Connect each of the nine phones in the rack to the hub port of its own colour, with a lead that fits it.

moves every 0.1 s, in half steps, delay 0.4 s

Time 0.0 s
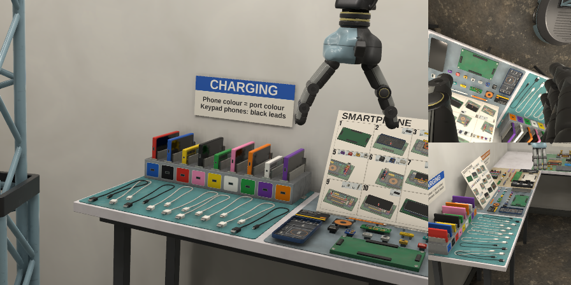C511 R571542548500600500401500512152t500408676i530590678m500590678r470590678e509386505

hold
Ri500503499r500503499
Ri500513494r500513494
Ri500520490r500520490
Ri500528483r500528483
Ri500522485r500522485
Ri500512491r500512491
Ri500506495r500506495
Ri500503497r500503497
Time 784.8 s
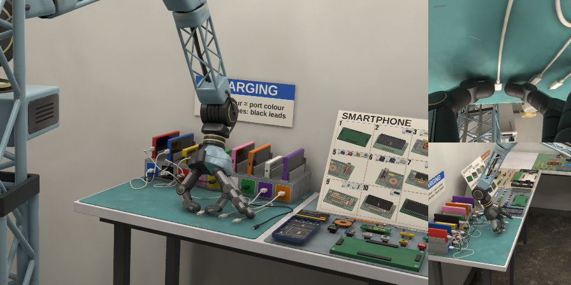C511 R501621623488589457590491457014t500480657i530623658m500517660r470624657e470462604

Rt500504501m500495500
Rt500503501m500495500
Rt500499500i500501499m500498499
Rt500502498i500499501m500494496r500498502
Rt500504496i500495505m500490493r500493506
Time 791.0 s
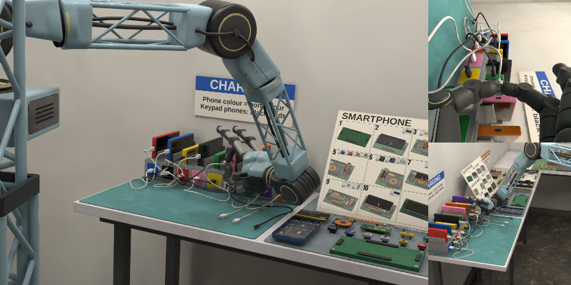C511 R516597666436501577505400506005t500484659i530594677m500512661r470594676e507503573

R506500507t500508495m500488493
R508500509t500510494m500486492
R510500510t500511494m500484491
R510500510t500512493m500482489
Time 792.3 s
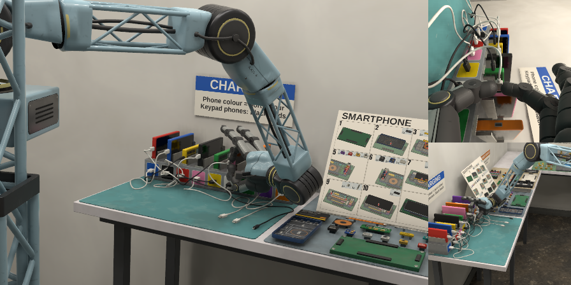C511 R519598669437501578506400507004t500485659i530594677m500512661r470594677e506505574

hold
hold
hold
R504502501
R506502501
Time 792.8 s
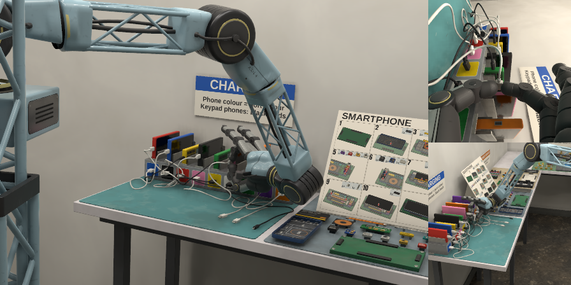C511 R519597669437501578506400507004t500485659i530594677m500512661r470594677e506506574

hold
R504502501
hold
hold
hold
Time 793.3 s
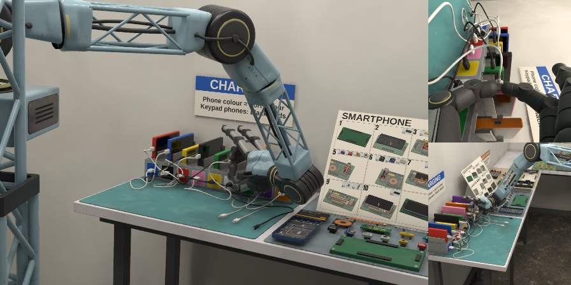C511 R520597669437501577506400507004t500485659i530594677m500512661r470594677e506506574

R500502500
R500504500
hold
R500504500
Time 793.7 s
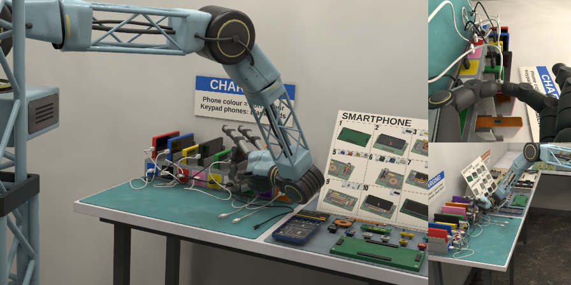C511 R520597670437501577506400506004t500485659i530594677m500512661r470594677e506506574

hold
R500502500
hold
hold
hold
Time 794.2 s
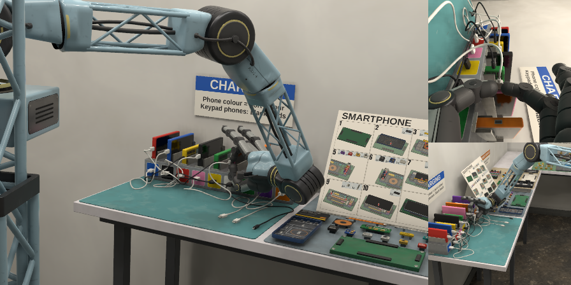C511 R520598670437502577505400506004t500485660i530594677m500512661r470594677e506506574

R500502502
hold
R501502504
hold
R501502506
hold
R501502506
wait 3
